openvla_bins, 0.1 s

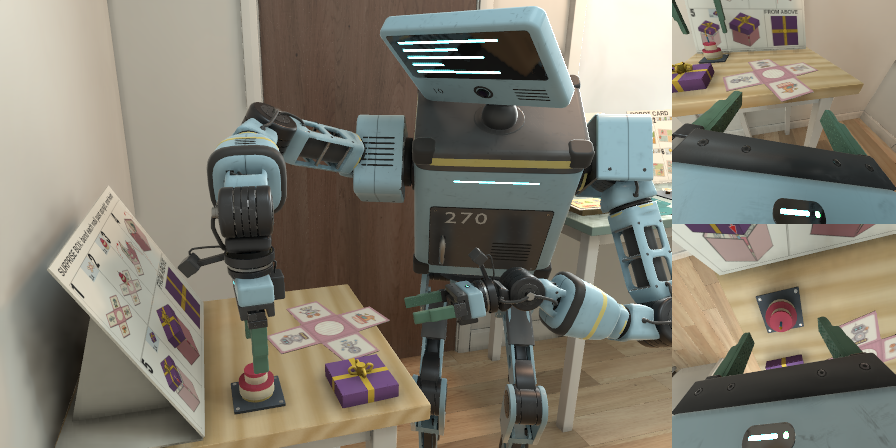R -118 181 789, 2 95 31, -27 -29 92, 90. L 153 165 1029, -98 19 1, 0 -8 100, 110. Base. Camera 492, -1 -95 -30

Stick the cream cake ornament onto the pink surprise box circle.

127 133 129 128 128 128 209 125 137 133 138 113 134 255 128 128 128
